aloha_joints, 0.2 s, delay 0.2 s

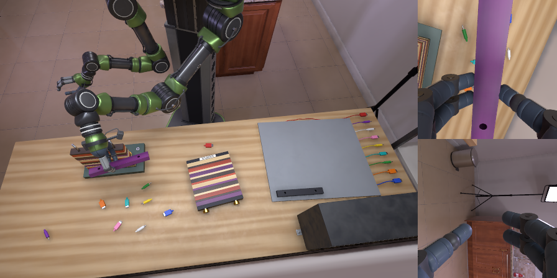R joints 50 -20 135 0 -80 0, 359 -553 967, 62 -74 -26, 17 -20 97, 34, tips 0 -26 146, 12 25 146, -12 25 146. L joints -30 51 82 128 98 43, 698 8 1157, 23 19 -96, 76 59 29, 22, tips 0 19 144, 12 -20 146, -12 -20 146. Torso joints 608. Base. Camera 880 432 1923, -45 -15 -88, -32 95 0
[-0.524, 0.891, 1.435, 2.232, 1.716, 0.742, 0.18, 0.000, 0.019, 0.144, 0.012, -0.020, 0.146, -0.012, -0.020, 0.146, 0.876, -0.348, 2.354, 0.002, -1.394, -0.006, 0.27, 0.000, -0.026, 0.146, 0.012, 0.025, 0.146, -0.012, 0.025, 0.146, 0.608, 0.000, 0.000, 0.000]

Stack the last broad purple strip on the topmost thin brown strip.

[-0.594, 1.009, 1.333, 2.525, 1.868, 0.697, 0.06, 0.000, 0.001, 0.137, 0.012, -0.002, 0.139, -0.012, -0.004, 0.140, 0.875, -0.348, 2.355, 0.003, -1.394, -0.006, 0.27, 0.000, -0.026, 0.145, 0.012, 0.024, 0.146, -0.012, 0.024, 0.146, 0.608, 0.000, 0.000, 0.000]
